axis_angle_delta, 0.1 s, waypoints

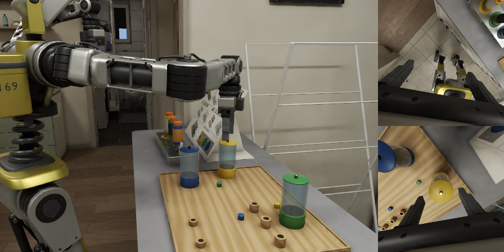R 443 -404 153, 0 0 -100, 89 46 0, 72. L 320 180 361, 0 0 -100, 0 -100 0, 110. Base. Camera -294 -958 414, 69 68 -25, 70 -71 0

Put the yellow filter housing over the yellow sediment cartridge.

right position: 0.0 0.0 -4.4; rotation: -0.16 0.33 -0.93 0.5
left position: 0.1 0.0 0.0
base: 0.0 0.0 0.0
